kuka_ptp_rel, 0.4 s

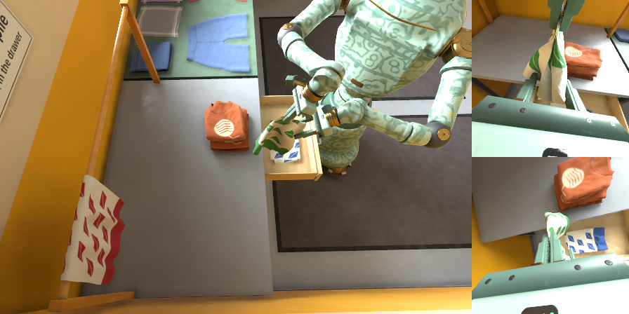R joints 93 9 -67 75 103 -143 -22, 619 -94 1087, 40 -27 -88, -75 -65 -14, 3. L joints 72 23 -75 100 46 -53 46, 588 -55 1003, 63 -61 -48, -74 -66 -14, 50. Torso joints 312. Base. Camera 1126 105 1896, -31 -27 -91, -64 77 -1

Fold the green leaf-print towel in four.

R: GRIP(0.0)
L: PTP_REL {A1 4.56, A2 -0.03, A3 -1.06, A4 1.06, A5 9.56, A6 -8.08, A7 1.31}
L: GRIP(61.9)
